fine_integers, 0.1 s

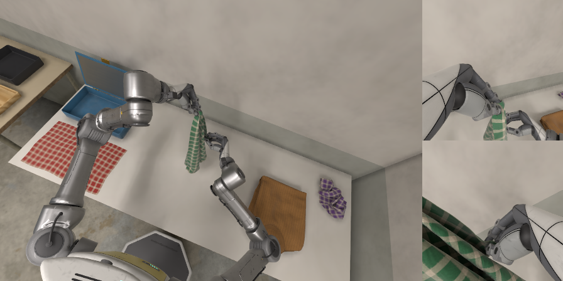R 671 -38 1172, 20 93 -31, 98 -21 0, 0, tips 18 47 132, 25 61 135, 7 59 135, -11 56 131. L 635 16 1393, -1 -57 -82, -100 1 0, 0, tips 17 -44 135, 24 -56 136, 6 -53 135, -11 -51 132. Base. Camera 222 -115 1982, 48 6 -87, 35 -93 14
67118,-3750,117157,-16141,-13020,-11702,0,1819,4736,13224,2491,6106,13482,658,5914,13468,-1107,5620,13135,63548,1625,139313,18660,-18777,5855,0,1745,-4449,13515,2441,-5620,13619,564,-5312,13546,-1142,-5106,13152,0,0,0

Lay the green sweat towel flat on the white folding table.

67141,-3885,117154,-16138,-13021,-11702,0,1915,6124,12636,2326,5122,13089,638,5594,13299,-1108,5587,13133,63547,1618,139321,18665,-18779,5852,0,2017,-6809,12564,2162,-4170,13017,555,-4695,13241,-1141,-5143,13154,6,-17,0
